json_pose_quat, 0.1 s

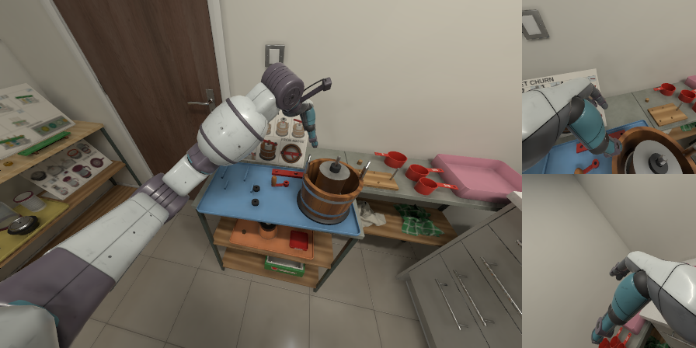R 458 -625 472, 94 29 -19, 34 -89 30, 119, tips 21 -14 152, 30 130 154, 6 130 155. L 799 -76 266, 0 -45 -89, -100 -1 0, 53, tips 22 -9 153, 22 -110 155, 9 -54 93. Base. Head 10 43. Camera 221 14 588, 72 12 -68, 17 -99 0
{"right": {"position": [0.458, -0.625, 0.472], "rotation": [0.002, 0.735, 0.234, 0.637], "gripper": 0.119, "thumb": [0.021, -0.014, 0.152], "index": [0.030, 0.130, 0.154], "middle": [0.006, 0.130, 0.155]}, "left": {"position": [0.799, -0.076, 0.266], "rotation": [0.163, 0.690, -0.686, 0.165], "gripper": 0.053, "thumb": [0.022, -0.009, 0.153], "index": [0.022, -0.110, 0.155], "middle": [0.009, -0.054, 0.093]}, "base": [0.000, 0.000, 0.000], "head": [0.171, 0.748]}

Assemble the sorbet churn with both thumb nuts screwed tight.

{"left": {"position": [0.830, -0.049, 0.235], "rotation": [0.170, 0.687, -0.684, 0.175], "gripper": 0.039, "thumb": [0.023, -0.020, 0.140], "index": [0.022, -0.100, 0.148], "middle": [0.009, -0.055, 0.093]}}
